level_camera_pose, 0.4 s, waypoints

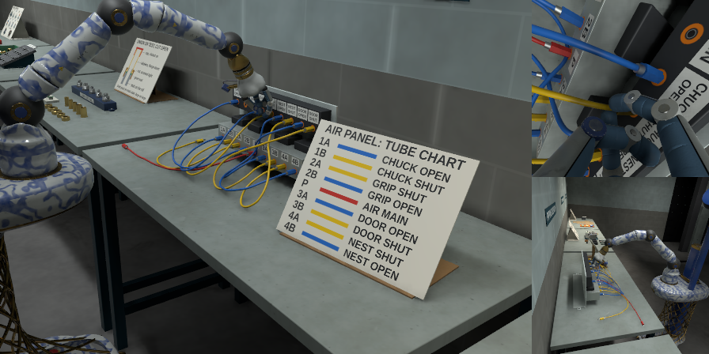R 6 413 1649, 42 86 30, 70 -51 50, 20, tips 0 28 102, 9 -9 139, -9 -9 140. Base. Camera 609, 1 36 93, 100 -2 0
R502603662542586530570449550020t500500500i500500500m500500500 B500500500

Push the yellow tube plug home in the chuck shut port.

R499604661542586530570449550016i481506492m518506494
